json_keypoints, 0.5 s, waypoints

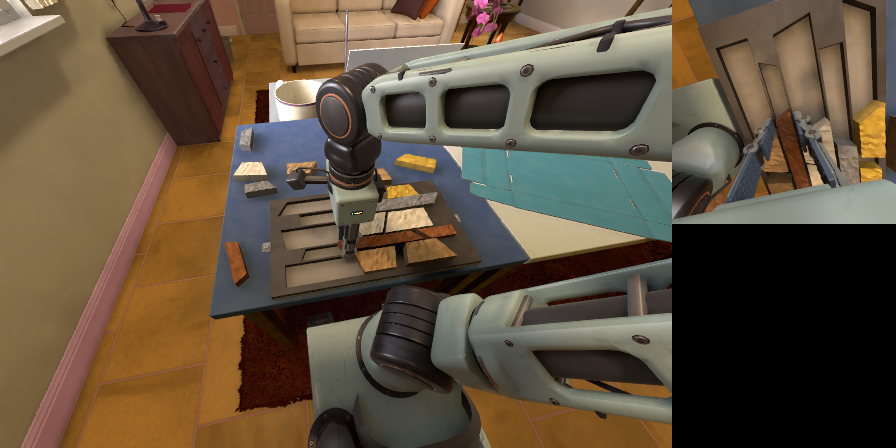R 232 57 850, 0 0 -100, 100 0 0, 35. Base. Camera -8 122 1252, 58 -10 -81, -18 -98 0
{"arm": {"points": [232.1, 56.8, 970.4, 204.5, 57.1, 850.5, 259.0, 57.0, 850.3]}, "base": [0.0, 0.0, 0.000]}

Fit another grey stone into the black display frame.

{"arm": {"points": [245.4, 64.4, 993.2, 208.0, 61.6, 873.2, 282.7, 64.8, 873.1]}}
